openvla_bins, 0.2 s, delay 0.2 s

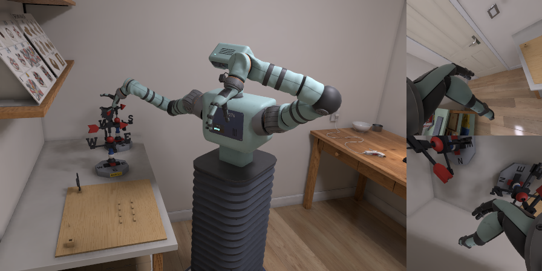R -563 -188 1756, -99 -7 13, -4 97 23, 56, tips 13 5 104, 18 73 105, 3 73 105. L 48 -40 1008, -4 94 35, 63 -25 74, 81, tips 13 10 103, 18 -89 104, 3 -90 105. Base. Camera 807, 4 -94 -34

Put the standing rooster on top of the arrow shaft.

125 120 104 103 134 139 177 128 128 128 128 128 128 128 128 128 128 128 128 128 128 128 255 128 128 128 128 128 128 128 128 128 128 128 128
